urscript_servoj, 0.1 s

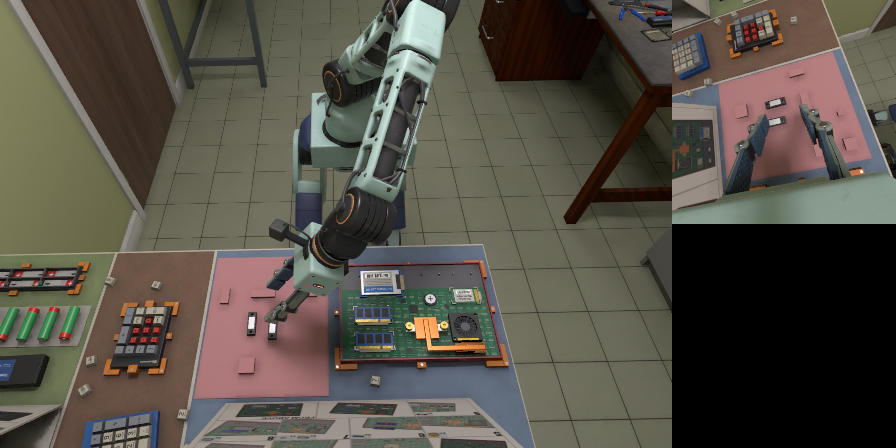R joints -31 36 -44 94 -11 55 89, 547 -158 925, 1 -55 -84, -100 0 0, 56. Torso joints 246. Base. Camera 922 -45 1648, -60 0 -80, 2 100 -2
servoj([-0.5418, 0.6239, -0.7759, 1.6448, -0.1865, 0.9528, 1.5566])
rq_move(151)
set_torso([0.246])
set_base([0.000, 0.000, 0.0000])

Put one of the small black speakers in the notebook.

servoj([-0.4617, 0.6560, -0.7658, 1.6181, -0.1779, 0.9017, 1.5020])
